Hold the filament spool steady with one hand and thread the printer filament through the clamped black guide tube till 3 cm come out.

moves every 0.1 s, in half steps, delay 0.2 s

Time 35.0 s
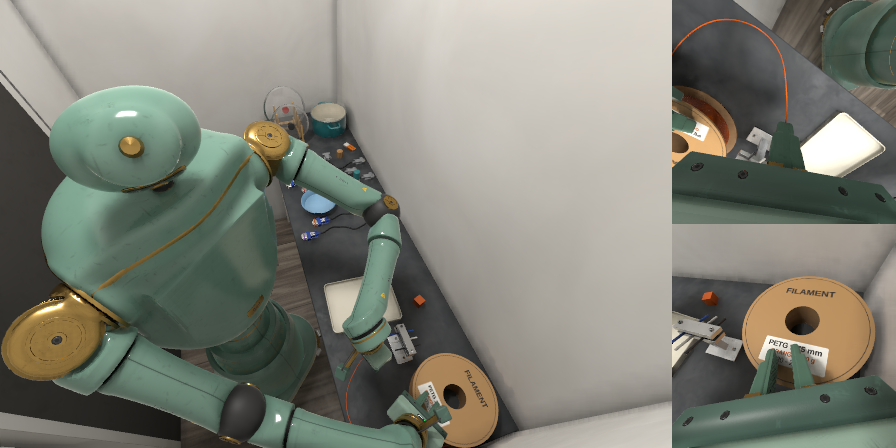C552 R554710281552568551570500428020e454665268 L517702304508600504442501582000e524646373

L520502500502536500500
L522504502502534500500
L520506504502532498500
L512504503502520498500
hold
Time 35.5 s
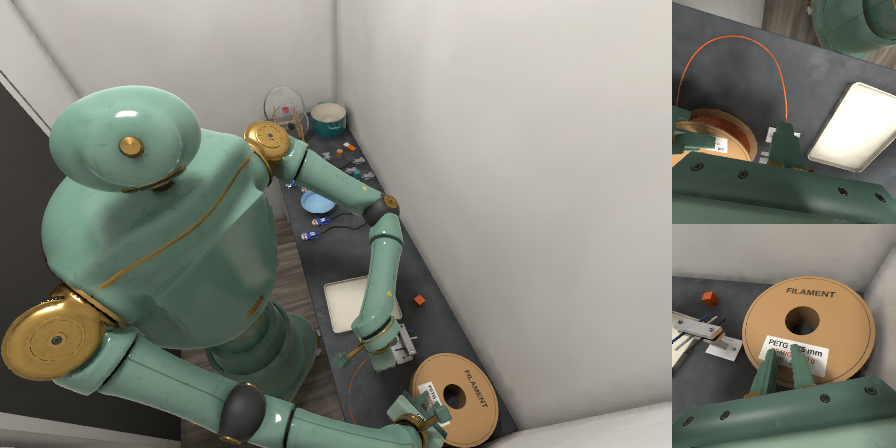C552 R554710281552568551570500428020e454665268 L523702304510599503469500595000e524647374

L502500498500502500500
hold
hold
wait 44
L500498500497496514500
L500496498494494527500
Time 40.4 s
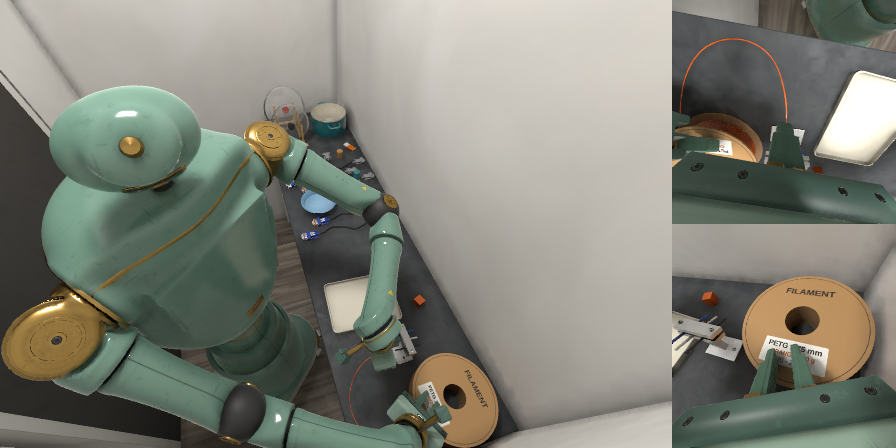C552 R554710281552568551570500428020e454665268 L524703305511599503476500597000e524648375

L500498498492492531500
L500498498492492531500
L502498500492492531500
L502498500492492531500
L502496500492492531500
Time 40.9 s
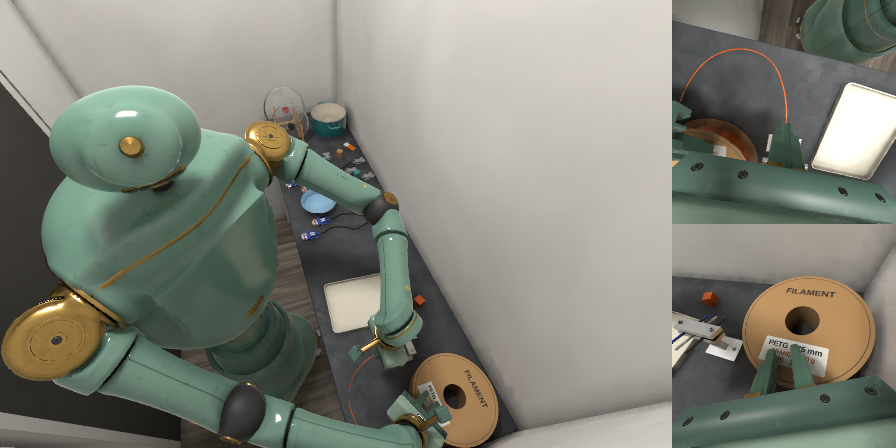C552 R554710281552568551570500428020e454665268 L523702304490599498470499596000e524648378

L502496500492492531500
L504498500492492531500
L504498498492492531500
L506496498492492531500
L506496500494492531500
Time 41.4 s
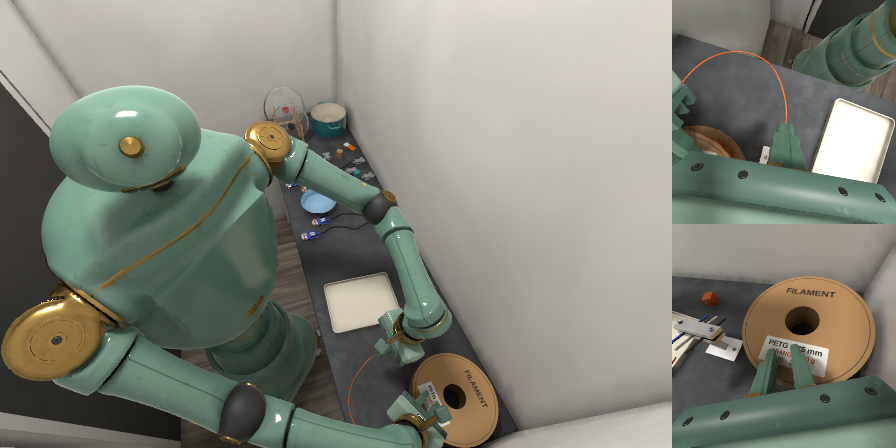C552 R554710281552568551570500428020e454665268 L524701305462592489464497593000e524650380

L506498502494492531500
L506498500492492529500
L504498500495496518500
hold
L500500498500500500500
